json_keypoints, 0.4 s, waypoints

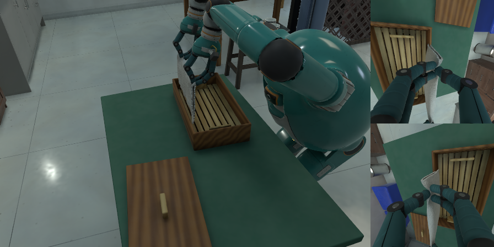R 458 -161 221, 30 0 -95, -95 2 -30, 0, tips 0 -12 143, 12 3 144, -12 4 144. L 462 48 223, 29 0 -96, 96 -1 29, 0, tips 0 13 143, 12 0 143, -12 2 145. Base. Camera 673 906 714, -15 -78 -60, -97 22 -4
{"right": {"points": [422.1, -161.3, 335.8, 467.5, -161.4, 224.3, 448.5, -161.1, 218.4], "thumb": [0.0, -12.2, 142.6], "index": [11.5, 3.5, 144.3], "middle": [-11.5, 4.0, 144.1]}, "left": {"points": [427.2, 47.8, 338.0, 471.7, 47.7, 226.1, 452.6, 48.0, 220.3], "thumb": [0.0, 13.0, 142.8], "index": [11.5, 0.0, 142.8], "middle": [-11.5, 1.7, 144.9]}, "base": [0.0, 0.0, 0.000]}

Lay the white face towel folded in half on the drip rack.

{"right": {"points": [434.0, -163.7, 278.4, 464.9, -163.6, 162.0, 445.3, -163.3, 158.5], "thumb": [0.0, 10.2, 130.0], "index": [11.5, -15.6, 134.0], "middle": [-11.5, -12.7, 135.1]}, "left": {"points": [438.7, 46.3, 280.3, 468.4, 46.1, 163.6, 448.7, 46.3, 160.3], "thumb": [0.0, -10.4, 130.1], "index": [11.5, 13.7, 135.0], "middle": [-11.5, 22.7, 131.9]}, "base": [-0.1, 0.0, 0.000]}
